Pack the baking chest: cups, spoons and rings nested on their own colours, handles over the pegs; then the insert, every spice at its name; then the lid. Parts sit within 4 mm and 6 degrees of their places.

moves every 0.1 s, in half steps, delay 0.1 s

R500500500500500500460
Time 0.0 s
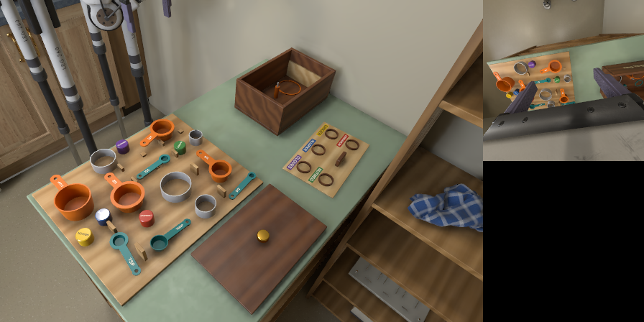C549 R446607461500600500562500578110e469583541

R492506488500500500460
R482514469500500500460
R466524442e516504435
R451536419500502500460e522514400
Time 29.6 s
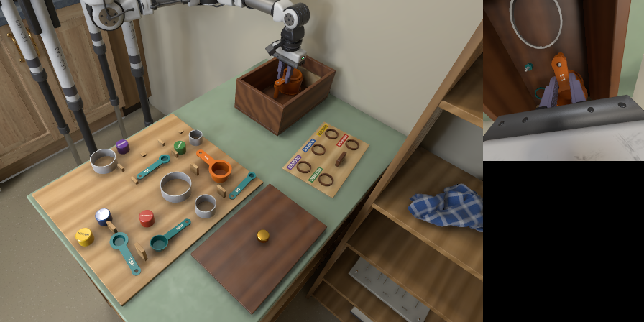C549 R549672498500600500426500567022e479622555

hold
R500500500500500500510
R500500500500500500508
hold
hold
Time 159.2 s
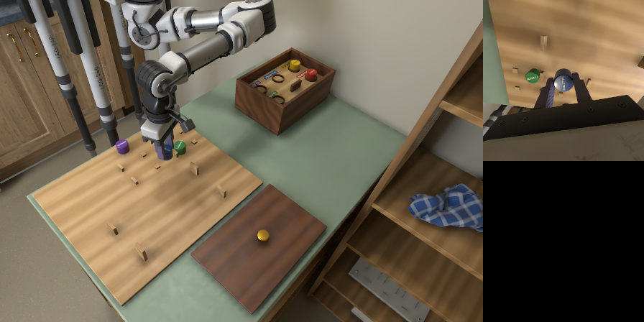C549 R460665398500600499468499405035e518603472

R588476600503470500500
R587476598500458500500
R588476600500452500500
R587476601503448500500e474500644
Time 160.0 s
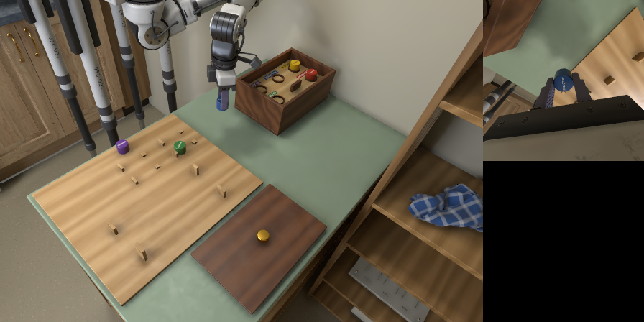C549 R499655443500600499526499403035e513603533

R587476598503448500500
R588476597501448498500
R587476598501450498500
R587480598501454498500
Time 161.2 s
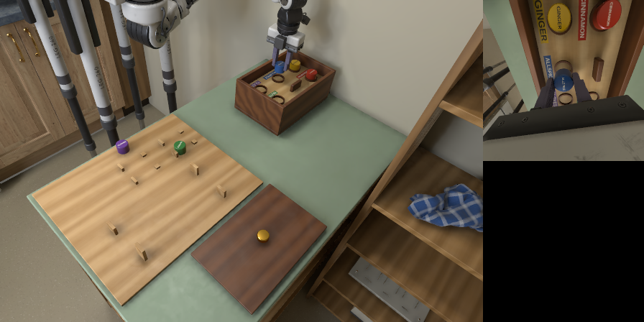C549 R544658495500600500583500445035e489612566

hold
hold
hold
R500510500
R500520500
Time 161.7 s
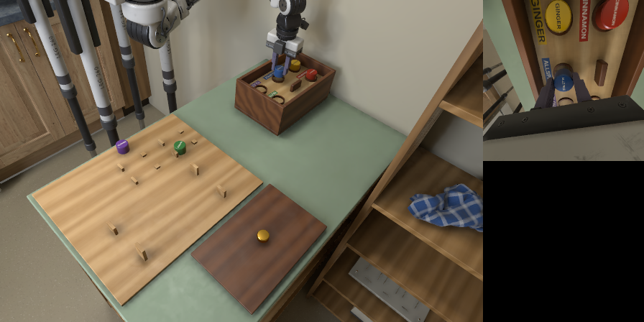C549 R544661495500600500583500445035e489613567

R500522500500498500500
R500516500500498500509
R500508500
hold
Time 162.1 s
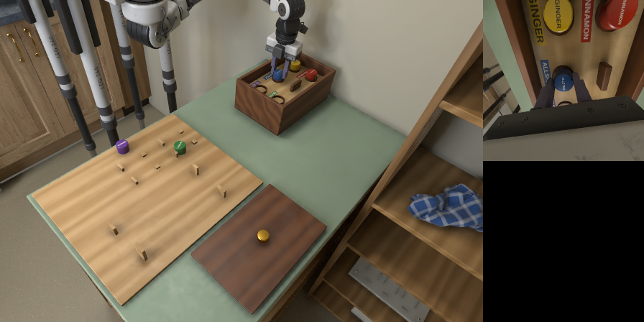C549 R544665495500600500584500445035e489615567

hold
hold
hold
R500476500
R497452497
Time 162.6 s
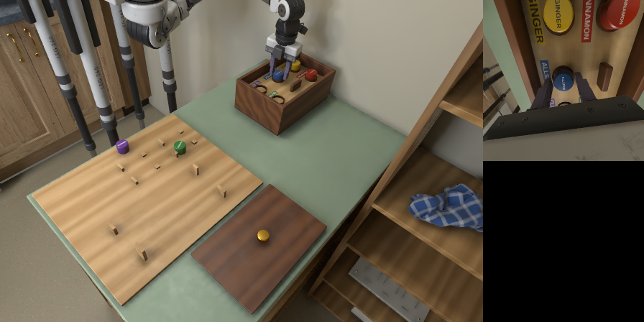C549 R544665495500600500584500445044e489615567

R486438483
R472440462500502500500
R448456434500508500500
R427478413500514500506
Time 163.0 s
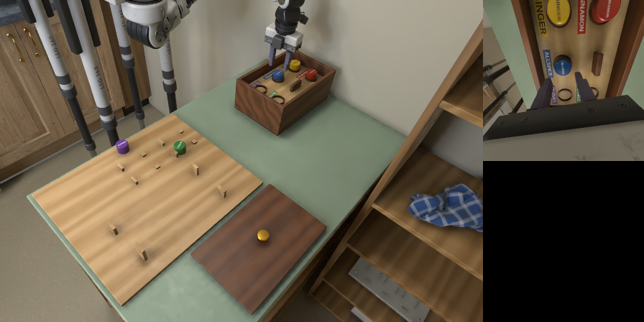C549 R541654492500600500583500445044e490609565

R413498404500522500500e536490465
R408510405499530502500
R405516408499538502500
R403518411500542500500
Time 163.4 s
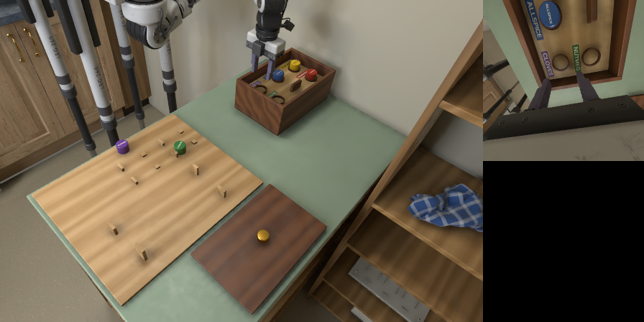C549 R524652472501600500574500433050e496605558

R400518414499542502500
R396518418500542503500e555496424
R394518424499542502500
R391518427499542502500
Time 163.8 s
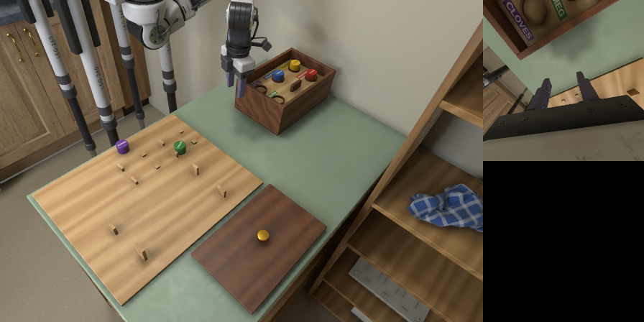C549 R503656454500600500550500414050e507603544

R388518430499542502500
R387518435500544500500
R385518441500544500500e533488367
R382518444499542502500e523490359
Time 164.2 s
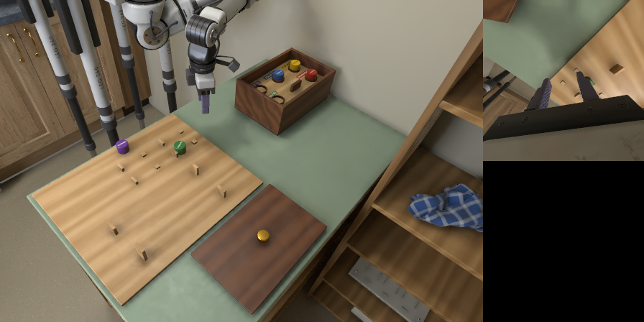C549 R479660439501600500521500402050e516599521

R380518447499542502500e521516344
R379518451499542502500e507526332
R378520455500536503500
R376518460500528503500
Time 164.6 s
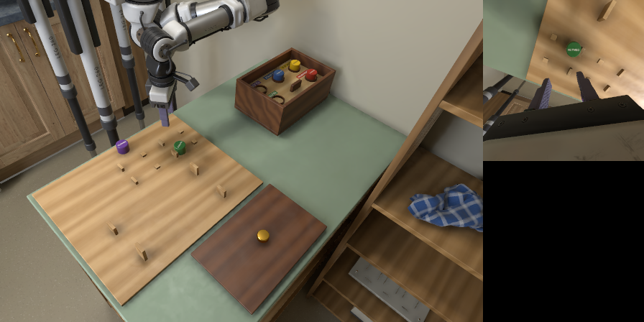C549 R454664428501600500490500400050e520601488

R380522465500518500500
R390526471500512500500
R420532479499506502500e453502407
R454532489
